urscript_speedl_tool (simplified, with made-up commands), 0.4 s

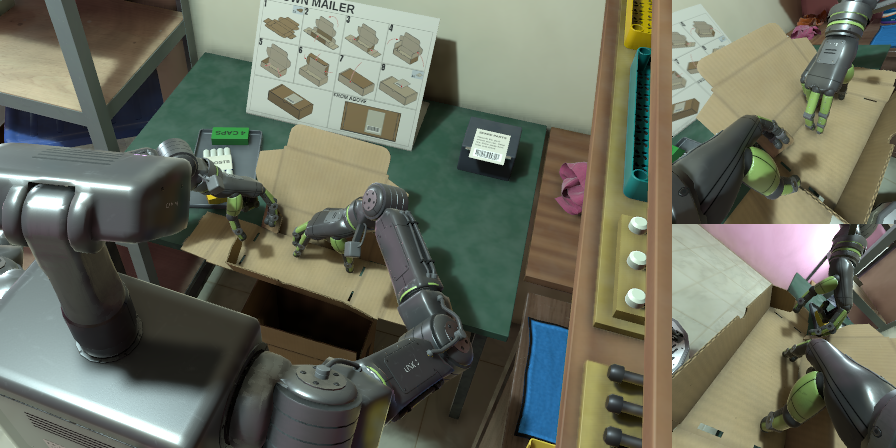R -3 1039 832, -2 100 1, -92 -2 39, 96, tips 15 -8 123, 24 103 125, 6 104 125, -10 40 66, -21 39 60. L -141 1008 885, 20 94 -27, -78 -1 -62, 49, tips 15 -14 124, 24 -79 125, 6 -78 125, -10 -40 66, -21 -39 60. Base. Camera 1889, 1 75 66, 100 -2 0

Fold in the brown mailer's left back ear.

right: speedl(in_tool([0.000, 0.000, 0.000, 0.00, 0.00, 0.00]), a=5)
right: rq_move(37)
right: set_thumb([0.000, 0.000, 0.000])
right: set_index([0.000, 0.000, 0.000])
right: set_middle([-0.001, -0.003, 0.002])
right: set_ring([0.000, 0.000, 0.000])
right: set_little([0.000, 0.000, 0.000])
left: speedl(in_tool([-0.076, 0.134, -0.039, 0.00, 0.00, 0.00]), a=5)
left: rq_move(122)
left: set_thumb([0.000, 0.000, 0.000])
left: set_index([0.000, 0.000, 0.000])
left: set_middle([0.000, 0.000, 0.000])
left: set_ring([0.000, 0.000, 0.000])
left: set_little([0.000, 0.000, 0.000])
set_base([0.000, 0.000, 0.000])
